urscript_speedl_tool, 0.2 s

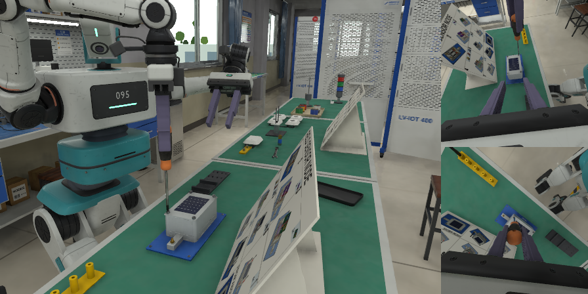R -119 194 669, 0 100 0, -13 0 99, 33. L -3 198 890, -24 71 -67, -94 0 34, 46. Base. Camera 427, 0 29 96, 100 -1 0

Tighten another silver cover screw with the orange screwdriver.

speedl(in_tool([-0.002, 0.001, 0.000, 0.00, 0.00, 0.05]), a=5) # right
rq_move(254) # right
speedl(in_tool([0.000, 0.000, 0.000, 0.00, 0.00, 0.00]), a=5) # left
rq_move(163) # left
set_base([0.000, 0.000, 0.00])
